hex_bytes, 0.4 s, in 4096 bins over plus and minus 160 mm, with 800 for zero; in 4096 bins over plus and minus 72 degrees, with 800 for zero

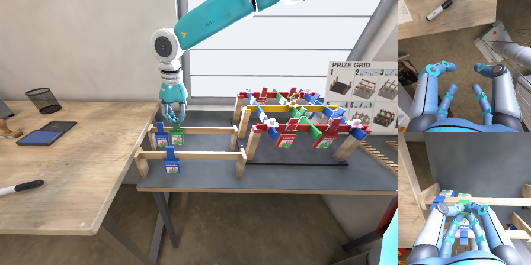R -77 260 403, -1 100 -2, 70 0 -71, 7, tips 0 -10 122, 9 0 123, 0 10 123, -9 0 123. L -393 61 11, 0 100 0, 82 0 58, 48, tips 0 31 123, 31 0 123, 0 -31 123, -31 0 123. Base. Head -32 38. Camera 1143, 0 62 79, 100 0 0

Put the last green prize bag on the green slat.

7E08655978008017E3FFF8008008008008008008008008008008008008008008008008008009E3800800800800800800800800800800800800800800800800800
